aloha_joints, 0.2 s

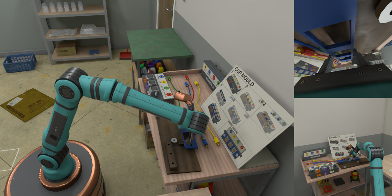R joints 6 21 87 42 87 -113, 824 72 895, -11 68 -73, -99 -16 0, 59. Camera 706 -725 1671, -8 79 -61, 99 10 0
[0.100, 0.360, 1.511, 0.726, 1.526, -1.968, 0.54]

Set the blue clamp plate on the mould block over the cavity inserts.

[0.099, 0.357, 1.500, 0.726, 1.537, -1.957, 0.45]
